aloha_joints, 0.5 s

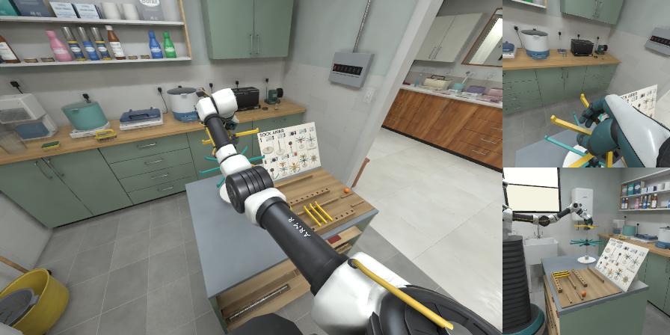R joints 74 -4 43 -16 -74 55, 763 -215 365, 32 28 -90, 70 -71 3, 17, tips 15 31 125, 24 63 126, 7 63 126, -10 41 60, -21 39 55. Torso joints 455. Base. Camera 72 -40 692, 72 -34 -60, -43 -90 0
[1.300, -0.067, 0.750, -0.272, -1.300, 0.960, 0.17, 0.015, 0.031, 0.125, 0.024, 0.063, 0.126, 0.007, 0.063, 0.126, -0.010, 0.041, 0.060, -0.021, 0.039, 0.055, 0.455, 0.000, 0.000, 0.000]

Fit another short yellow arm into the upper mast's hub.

[1.303, -0.023, 0.924, -0.323, -1.572, 0.921, 0.17, 0.015, 0.030, 0.125, 0.023, 0.063, 0.126, 0.006, 0.062, 0.126, -0.010, 0.040, 0.065, -0.021, 0.039, 0.059, 0.455, 0.000, 0.000, -0.001]
